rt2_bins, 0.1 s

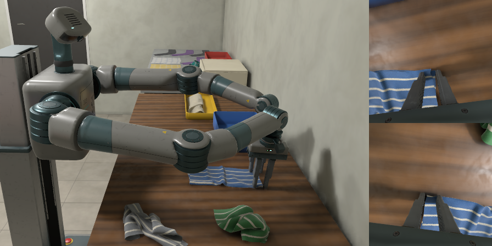R 752 -134 17, -6 6 -100, -100 2 6, 28. L 759 -24 15, -6 -5 -100, 100 -2 -6, 27. Base. Camera 449 -1204 676, 2 93 -37, 100 -2 2

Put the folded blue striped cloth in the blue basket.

0 128 128 127 128 128 128 199 128 128 128 128 128 128 201 128 128 128
